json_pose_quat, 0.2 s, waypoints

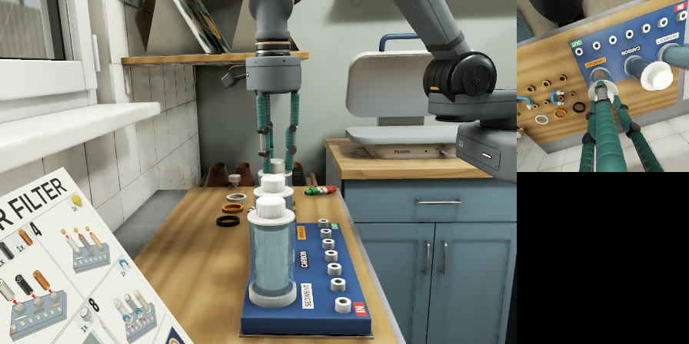R 572 152 1027, 0 0 -100, -43 90 0, 38. Base. Camera 540 948 1207, 8 -97 -24, -100 -7 -3
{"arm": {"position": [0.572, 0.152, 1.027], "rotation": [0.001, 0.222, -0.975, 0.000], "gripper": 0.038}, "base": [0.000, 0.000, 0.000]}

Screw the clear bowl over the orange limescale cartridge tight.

{"arm": {"position": [0.573, 0.152, 1.027], "rotation": [0.001, 0.232, -0.973, 0.000], "gripper": 0.027}}
